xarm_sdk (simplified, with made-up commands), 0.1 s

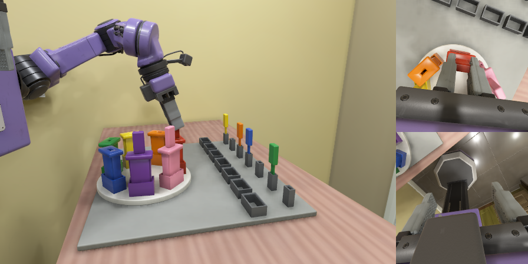R 334 -130 1177, 0 0 -100, 0 -100 0, 94. L 502 211 1027, 30 16 -94, 48 -87 1, 23. Base. Camera 646 -385 1174, -14 95 -27, 99 14 -1
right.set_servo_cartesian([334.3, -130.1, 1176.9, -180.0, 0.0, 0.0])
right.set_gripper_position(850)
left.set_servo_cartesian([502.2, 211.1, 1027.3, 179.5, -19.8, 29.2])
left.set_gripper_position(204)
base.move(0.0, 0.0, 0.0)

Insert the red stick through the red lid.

right.set_servo_cartesian([334.5, -130.0, 1176.9, -180.0, 0.0, 0.0])
left.set_servo_cartesian([503.2, 211.5, 1027.2, 179.4, -19.8, 29.2])
left.set_gripper_position(339)
base.move(0.2, 0.0, 0.0)
